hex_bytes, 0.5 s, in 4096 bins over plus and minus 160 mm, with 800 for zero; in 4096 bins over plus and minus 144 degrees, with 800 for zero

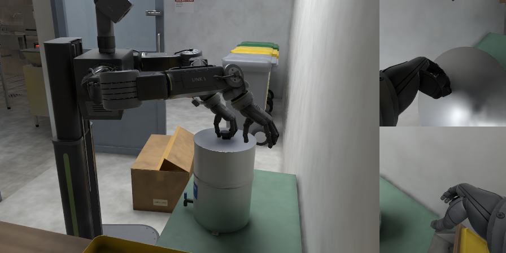R 202 365 854, 0 100 0, 96 0 -29, 56, tips 12 5 104, 18 73 105, 3 73 105, -11 74 102, -23 75 92. L 129 436 1065, 0 100 -1, -94 0 33, 23, tips 12 -20 105, 17 -57 106, 4 -55 105, -10 -50 102, -23 -51 92. Base. Camera 772, 0 35 94, 100 -1 0

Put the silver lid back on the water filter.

8008008008008008005068008008008008008008008008008008008008008008007658385FC80080080043B8058C87FD8017297FD7FF6EE7F77FF6E78007FC6E97FE800800800
